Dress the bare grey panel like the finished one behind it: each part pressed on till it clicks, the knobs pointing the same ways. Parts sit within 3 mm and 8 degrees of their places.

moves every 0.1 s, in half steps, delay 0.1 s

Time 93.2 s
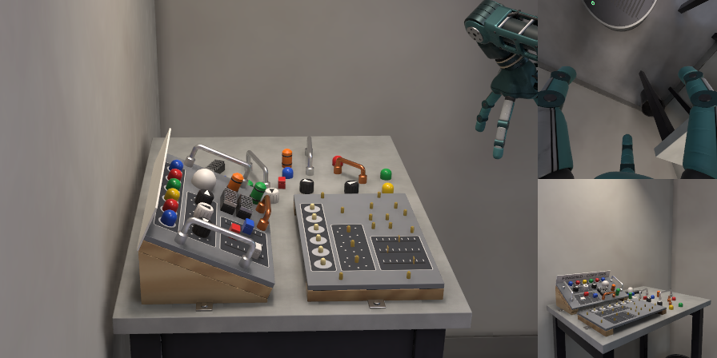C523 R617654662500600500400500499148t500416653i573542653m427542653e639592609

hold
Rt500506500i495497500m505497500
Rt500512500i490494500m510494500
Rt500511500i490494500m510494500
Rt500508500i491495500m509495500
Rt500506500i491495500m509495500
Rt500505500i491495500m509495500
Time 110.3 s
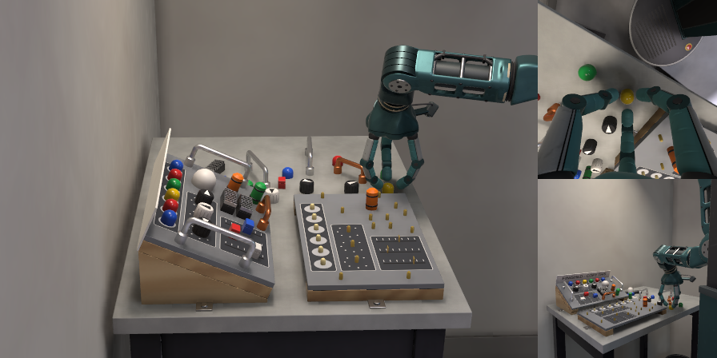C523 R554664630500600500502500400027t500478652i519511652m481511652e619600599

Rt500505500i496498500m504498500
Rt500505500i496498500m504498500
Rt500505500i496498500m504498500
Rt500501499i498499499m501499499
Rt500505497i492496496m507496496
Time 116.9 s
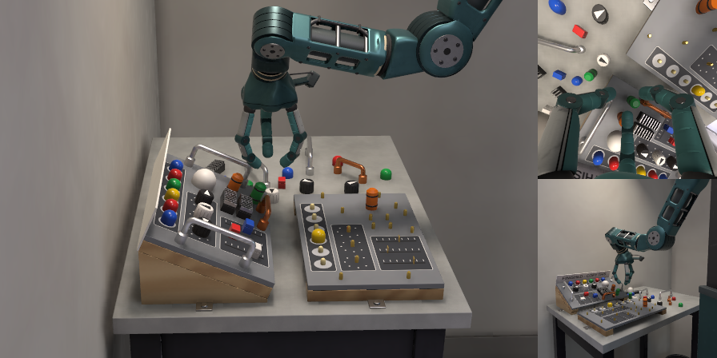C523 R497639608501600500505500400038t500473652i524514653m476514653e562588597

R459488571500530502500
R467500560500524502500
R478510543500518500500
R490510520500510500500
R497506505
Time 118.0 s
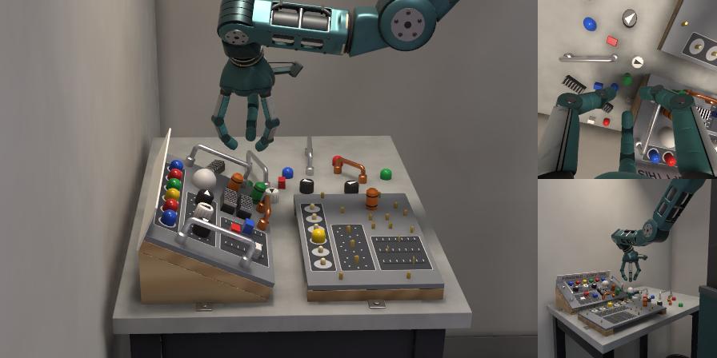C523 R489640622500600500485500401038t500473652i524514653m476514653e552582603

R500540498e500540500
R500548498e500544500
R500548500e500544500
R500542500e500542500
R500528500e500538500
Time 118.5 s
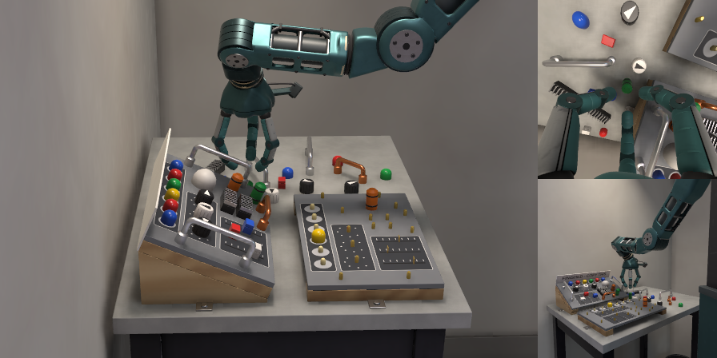C523 R489652621500600500485500401038t500473652i524514653m476514653e552593603

R500512500
hold
hold
hold
R500504500i499499500m501499500
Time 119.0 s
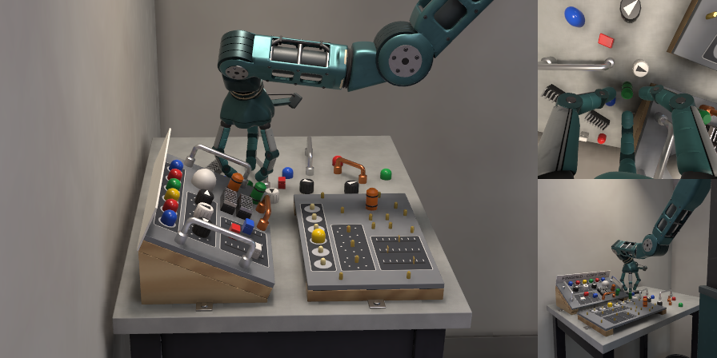C523 R489654621500600500485500401038t500473652i524514653m476514653e552595603

R500520500t500505500i495497500m505497500
R500534500
R500536500t500505500i495497500m505497500
R500530500t500505500i495497500m505497500
R500518500t500504500i495497500m505497500
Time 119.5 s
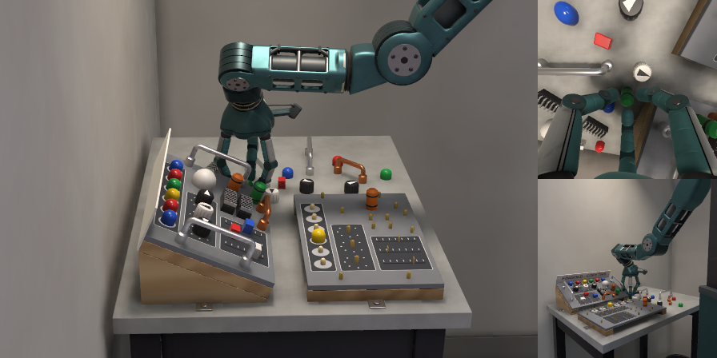C523 R489660621500600500485500401027t500478652i519511653m481511653e552595603

Rt500505500i495497499m505497499
Rt500504500i495497499m505497499
Rt500501500i499499500m501499500
Rt500507496i490494494m510494494
Rt500515492i480488487m520488487
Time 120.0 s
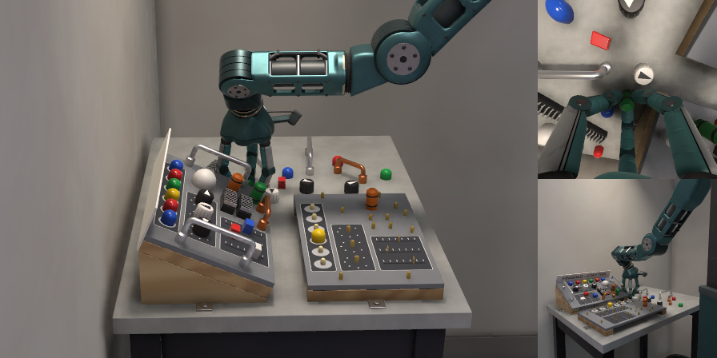C523 R489662621500600500485500401017t500483653i514508653m486508653e552595603

R500496500t500520488i474485481m526485481
R506476499500498500500t500519489i475486482
R517456495500494500500i475486483m525486483
R546448485500488500500
R573452475500482500500
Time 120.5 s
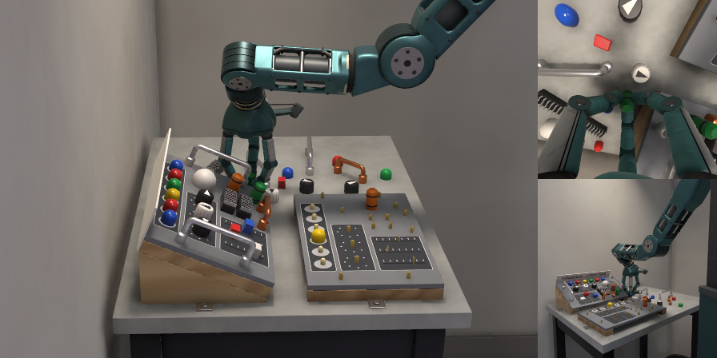C523 R492656620500600500488500401013t500484651i513507651m487507652e558600602

R589462468500476500500
R597472466500474500500
R599480466500474498500
R597482466500472498500
R595482467500470498500
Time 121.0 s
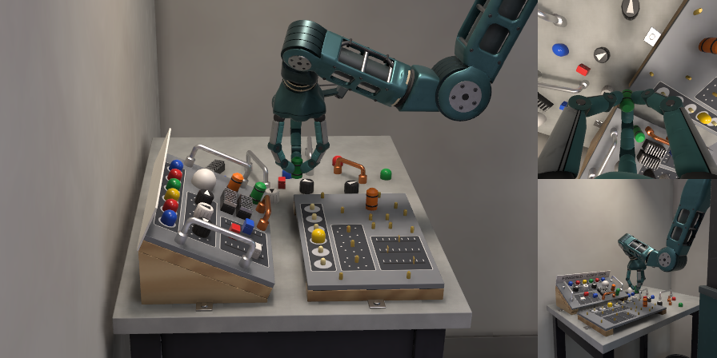C523 R516647612499600500510500401013t500484651i513507651m488507652e583612599

R595480467500470498500
R597480466500470498500
R595484467500468498500
R591504468500468498500
R582524471500468500500
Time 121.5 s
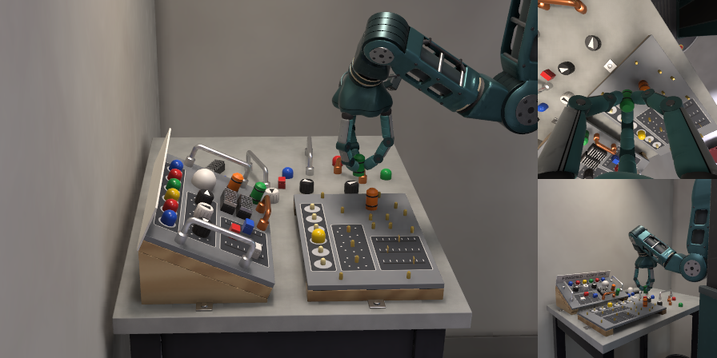C523 R542643602500600500538500408013t500484651i513507651m488507652e609615602

R557538480500476500500
R533540489498488498500
R513530495498496498500
R502516498
hold
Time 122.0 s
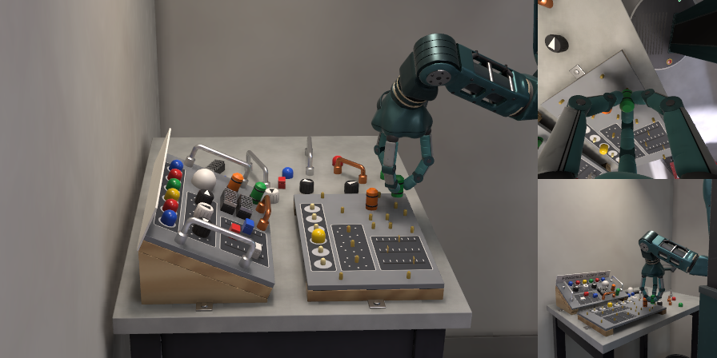C523 R553651598500600500552500414013t500484651i513507651m488507652e621614607

hold
hold
R500508502502500500500
R500516502
R500516500
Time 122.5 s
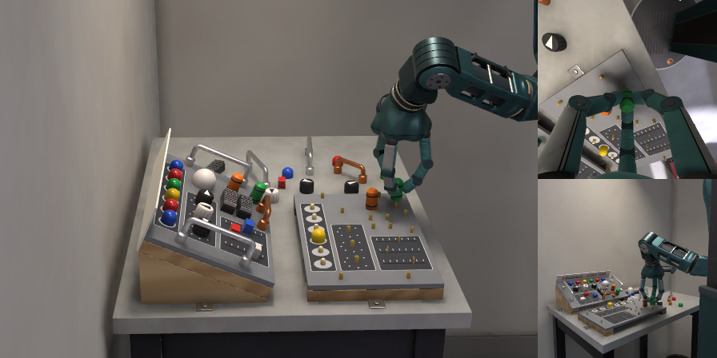C523 R553653599500600501552500414013t500484651i513507651m488507652e621614608

R500514498
hold
R502510500
hold
hold
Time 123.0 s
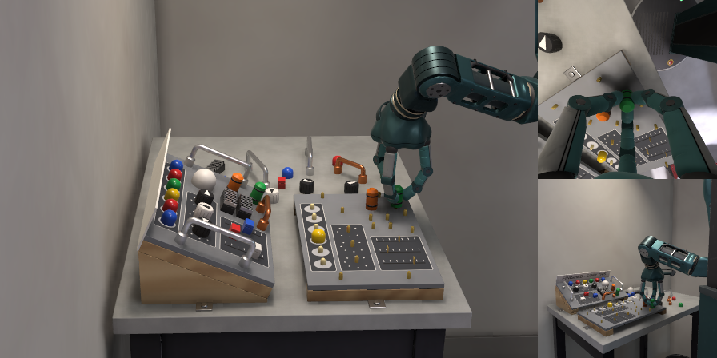C523 R553655598500600501552500414013t500485651i513507651m488507651e621613608

hold
hold
R500506502t500528482i465480470m535480470
R500514502t500534475i459476459m541476458
R500522502t500535474i459476457m542476457
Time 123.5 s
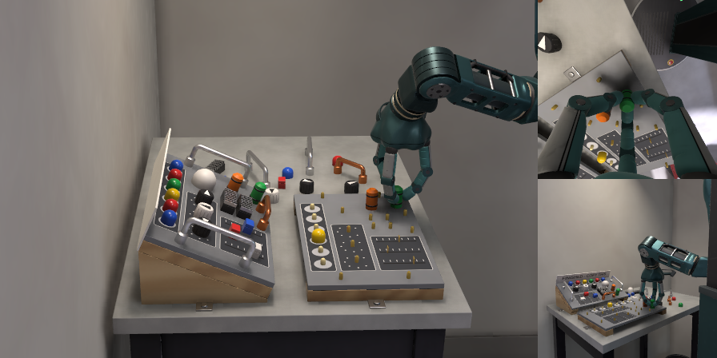C523 R553656598500600501552500414012t500485651i512507651m488507651e622613608

R500530502
R500530502
hold
hold
R500510502
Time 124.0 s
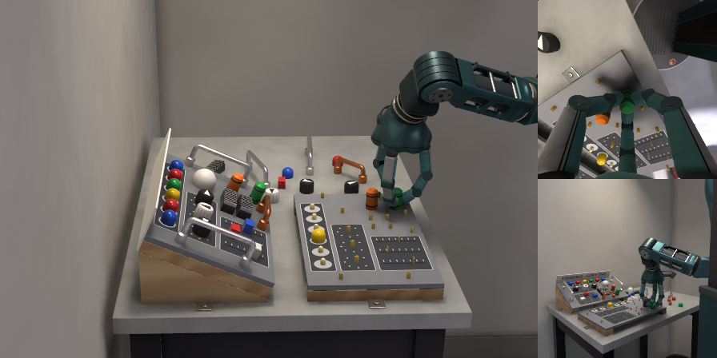C523 R553657598499600501552501414011t500486650i512507650m488507651e622613608

R500496502
R500494502
hold
hold
Rt500527482i466480470m534480470
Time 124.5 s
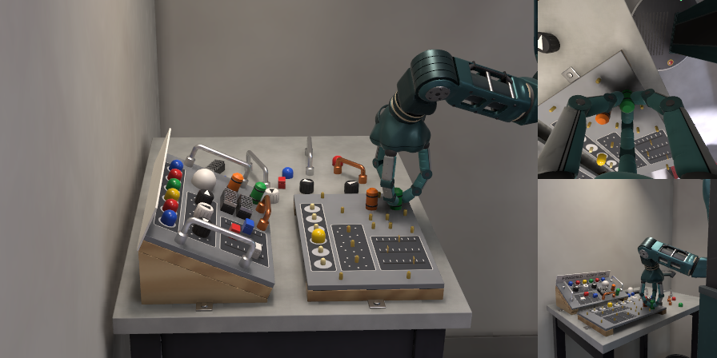C523 R553656598500600501552500414012t500485650i512507651m488507651e622614608

R498490502t500510495i487492492m514492492
R492470510t500499500i500500501m500500501
R482448524t500499500i501500500m499500500
R465450552500498502500t500497500i500500499m500500499
R456474576t500495501i502501499m498501499
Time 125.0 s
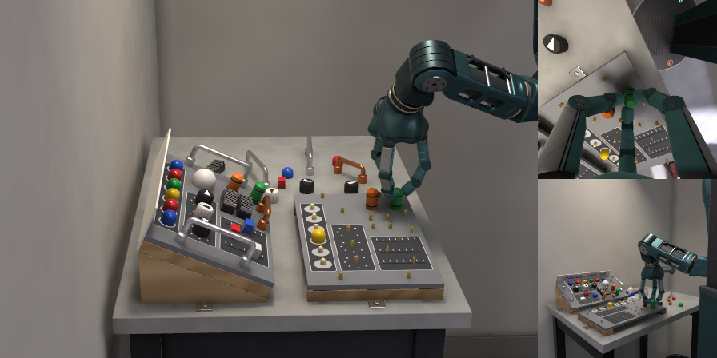C523 R551649602500600501552500415015t500485650i514508652m486508652e618614605

R463500593t500490501i508505500m491505500
R479516602t500492501
R502522604i506503501
R520524602500502502500t500498501m497502501
R536524599
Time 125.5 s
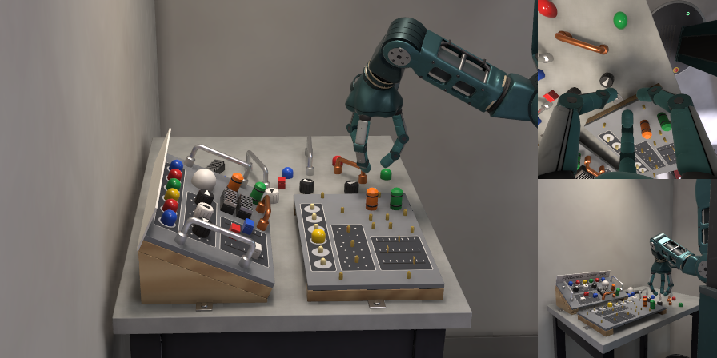C523 R545650625501600500553500415033t500475652i521512652m478512652e616614600

R543524591i501501500
R538528570t500499500
R527528546
R515520524
R505510507
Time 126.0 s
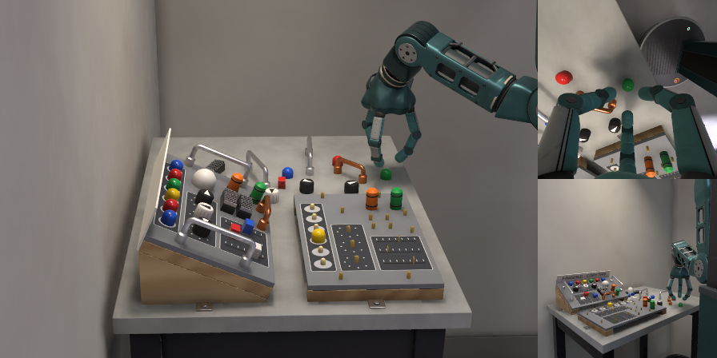C523 R555658647500600500552500414037t500473652i523513652m477513653e617614594

hold
hold
hold
R500514500t500505500i496498500m505497500
R500528500
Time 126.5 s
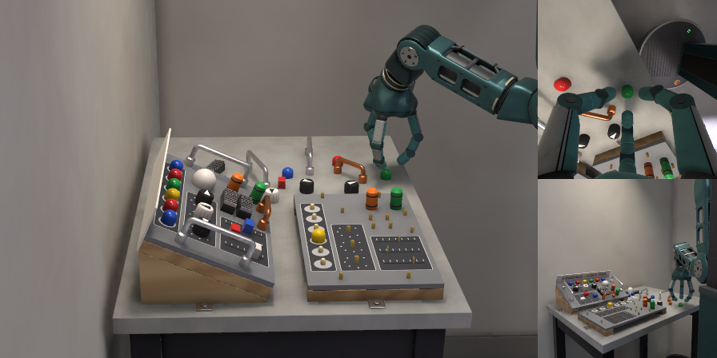C523 R555659647500600500552501414037t500473652i523513652m477513653e617614594

R500530500t500505500i496498500m505497500
R500524500t500505500i496497500m505497500
Rt500505500i496498500m505497500
R500504500t500505500i496497500m505497500
Rt500505500i496497500m505497500
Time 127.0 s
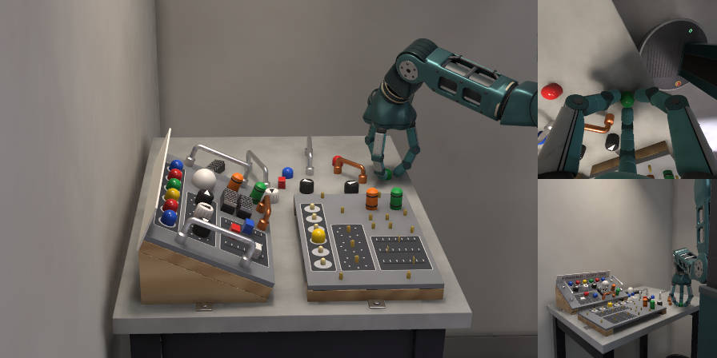C523 R555665647500600500552500414020t500482652i517510653m485509653e618614594

Rt500499500i498499500m501499499
Rt500504498i494496497m507496496
Rt500510495i488493493m513492492
R498496498
R494476489
R487454476500498500500t500508496
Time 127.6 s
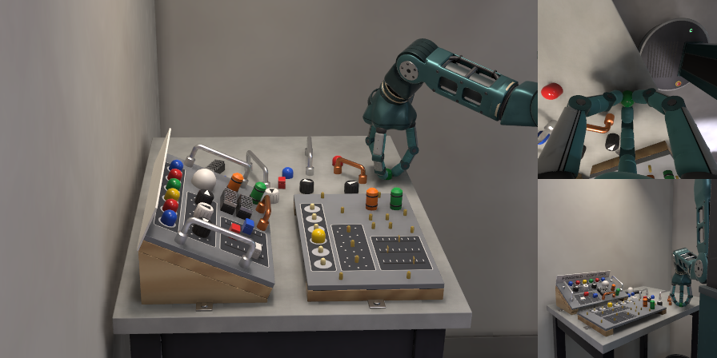C523 R555664647500600500552500414015t500484652i515508652m487508652e618614594

R473452448500496498500i490494495
R458462421500494498500t500509496i489494494
R451474406500492500500t500510495i487493493m514492492
R450482404498492500500t500511495i486492492m515491491
R448486402498494500500t500512494i485491491m516490490
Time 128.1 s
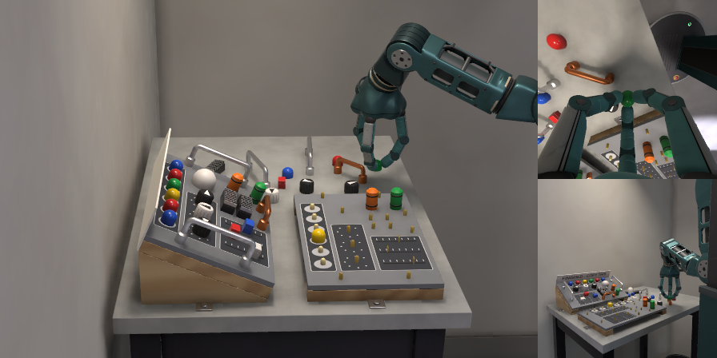C523 R547654631500600501555501417015t500484652i514508652m487508652e618614599

R448488402498496500500
R448490402
R450490402
R450490402
R450492402498504500500
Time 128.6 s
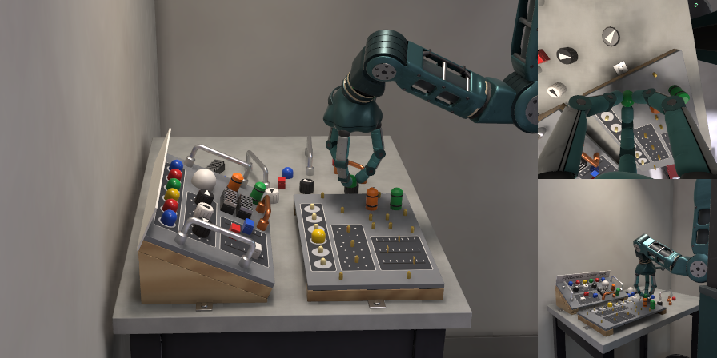C523 R531650602500600501558501419014t500484652i514508652m487507652e601615600

R448494402498508500500t500509496i488493494m513492493
R451500408500508498500t500507497i490494495m511493494
R463512428500508498500m511493494
R477520454498506500500t500508496i489493494m512493493
R489518478i490494494m511493494
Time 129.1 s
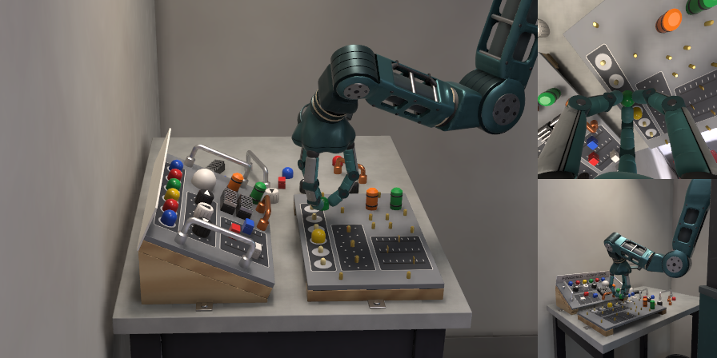C523 R519651579501600501553500415015t500484652i514508652m487507652e585611591

R497510495m511493494
Rm511493494
R500502502i490494495m511493494
Rm511493494
hold
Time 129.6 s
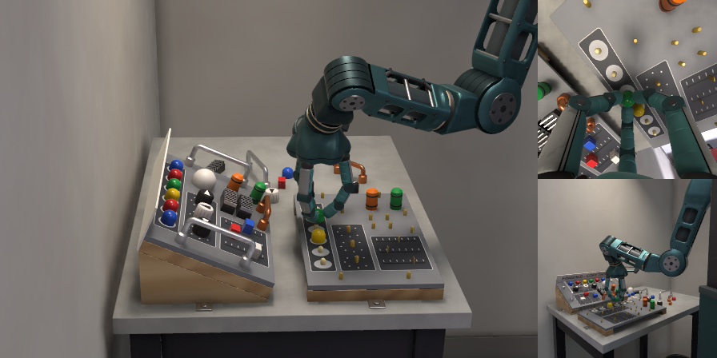C523 R518653577500600500552500415015t500484652i515508652m487507652e585611591

hold
R500502500503500504500
R500506498504500507500
R502508498
R502508500
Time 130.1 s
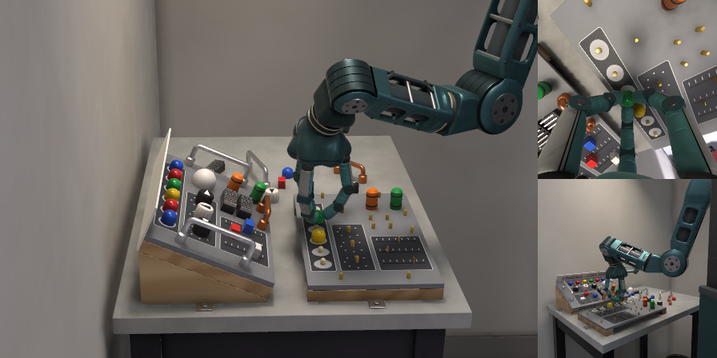C523 R518654577497600501552503415015t500484652i515508652m487507652e586612591

R500512500
R498514500
hold
hold
hold
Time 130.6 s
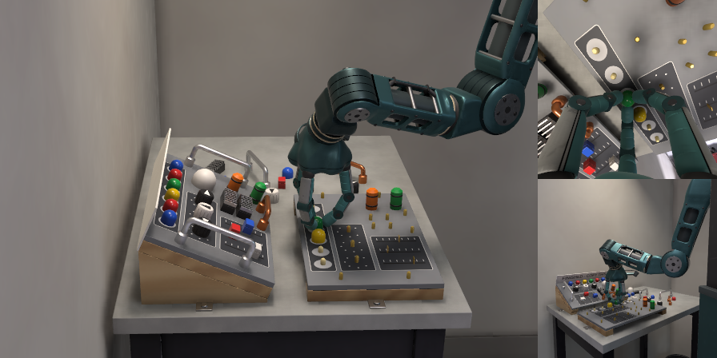C523 R518657577497600501552503415015t500484652i515508652m487507652e587612591

R500508500t500513494i484490491m517489490
R500514500t500517491i479487486m522487485
R500520500m522486485
R502530502t500519489i476486483m525485482
R502530500t500521488i473484481m528484479
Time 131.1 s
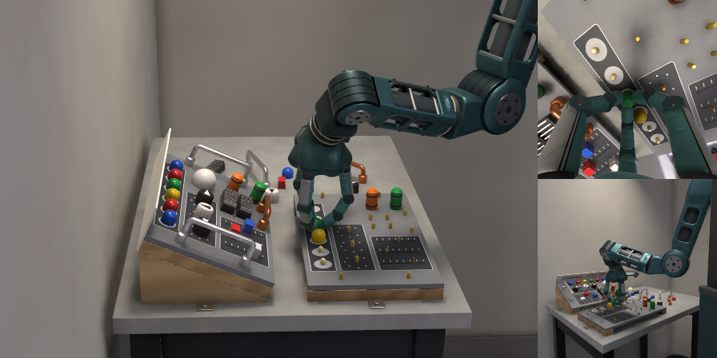C523 R518658577496600501552503415014t500485651i514508651m488507652e587612591

R502528500t500523486i470483478m531482476
hold
Rt500523487
R502524500
R502510500
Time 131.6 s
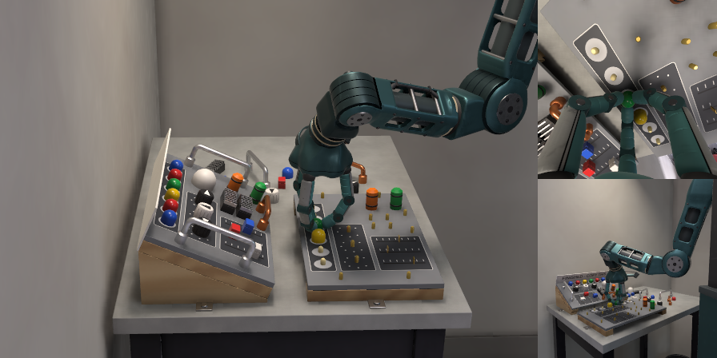C523 R518658577495600501552504415013t500486650i514508651m488507651e587612591

R500498500
R500496500
hold
Rt500520489i473484481m527484480
Rt500523486i471483478m530483476
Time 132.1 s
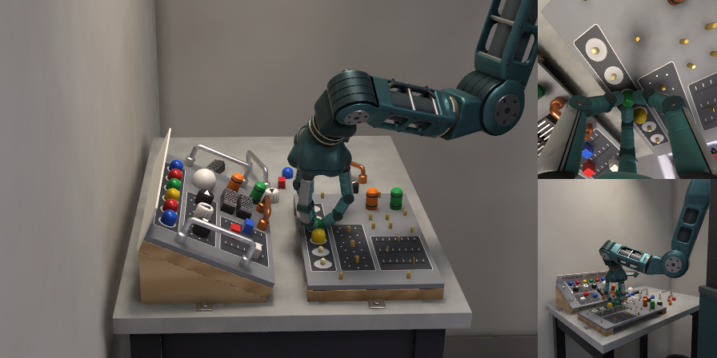C523 R518658577497600502552503415013t500485651i514508651m488507652e587612591

Rt500518490i477487485m524486483
R500496500t500506497i492495496m509495495
R499492504500502500500t500499500i501500500m499500500
R494480520500508500500t500499500
R485468540500514500500t500498500i501501500m499501500
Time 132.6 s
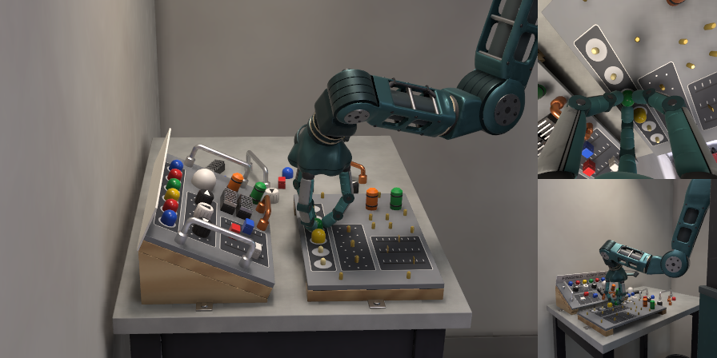C523 R518656578497600501551503414015t500485651i515509652m486508652e586612591

R475474568500524500500t500497500i502501500m498501499
R466486594498534498500t500495501i505503501m494504500
R461492604498536498500t500495501
R462490605500536500500t500495501m495503501
R463490603500534500500
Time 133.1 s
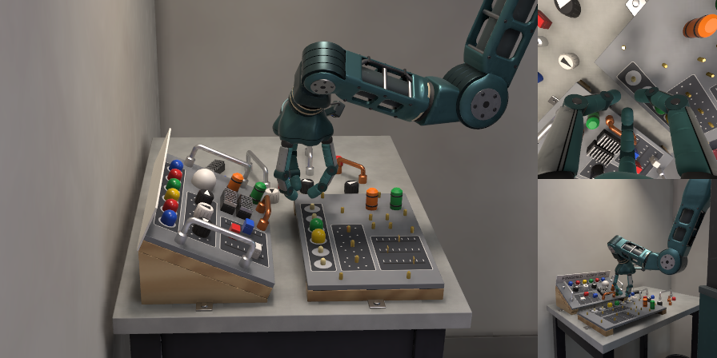C523 R510651600498600500526501404026t500479652i519511652m481511652e577609596

R463492603500532498500i501501500
R461494604500530498500
R460496606500530500500
R462498605502528500500
R463500601502526498500
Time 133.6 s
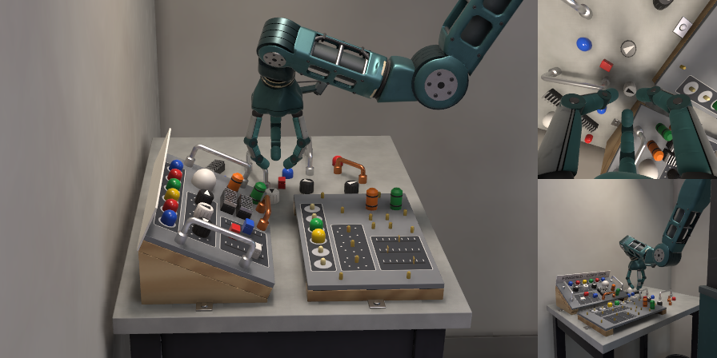C523 R500649628499600500497500400030t500476652i520512652m480512652e563603607

R471506579500520500500
R480512555500514500500
R489512529
R496508509
hold
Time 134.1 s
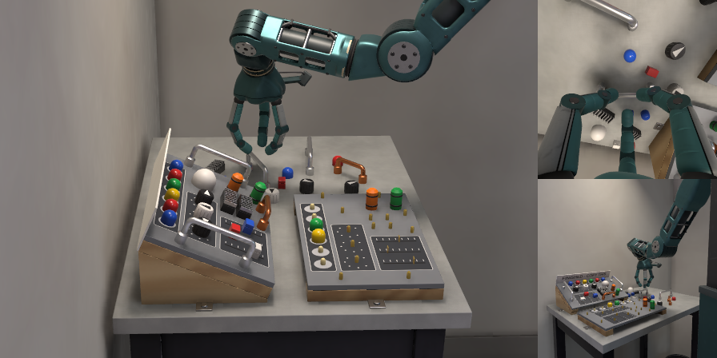C523 R494652645501600499483499401030t500476652i520512652m480512652e555597613

R502502498
hold
hold
R500514500t500502500i498499500m502499500
R500526500500498500500t500504500i496498500m504498500
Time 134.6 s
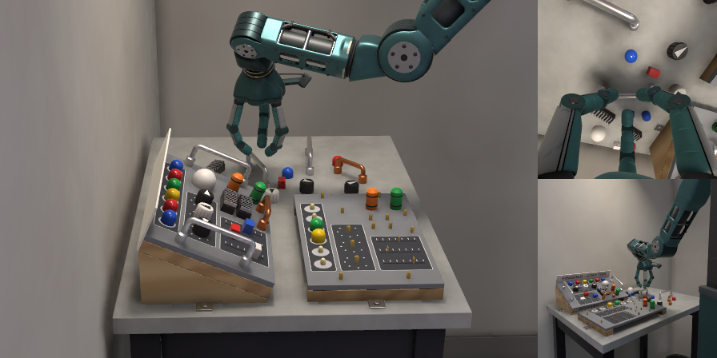C523 R494652645500600500484500401030t500477652i520512652m480512652e556597613

R500528500t500504500m504497500
R500522500t500504500i496498500m504497500
Rt500504500i496498500m504497500
R500502500t500504500i496498500m505497500
Rt500504500i496498500m505497500
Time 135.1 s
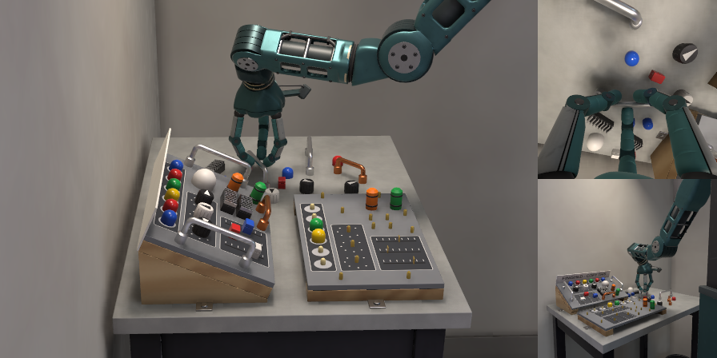C523 R494658645500600500484500401017t500483652i515508652m485508653e556597613

R500500500t500504500i496498500m501500499
Rt500505500i501500500m500500499
Rt500505500i501500500
Rt500505500
Rt500502499i499500499
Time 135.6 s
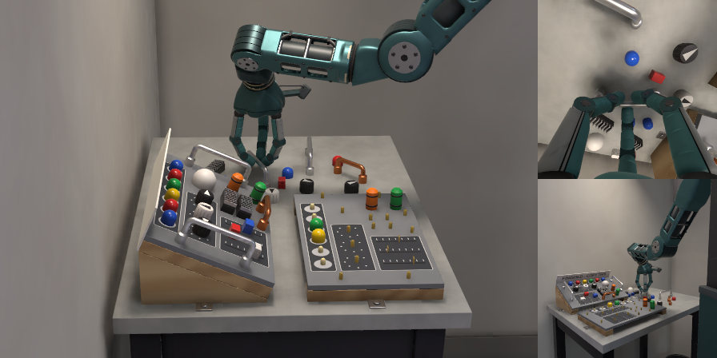C523 R494658645500600500484500401013t500488653i513508653m485509653e556597613

Rt500502499i497498499m505497498
Ri497498499
Rt500502499i497498499
hold
hold
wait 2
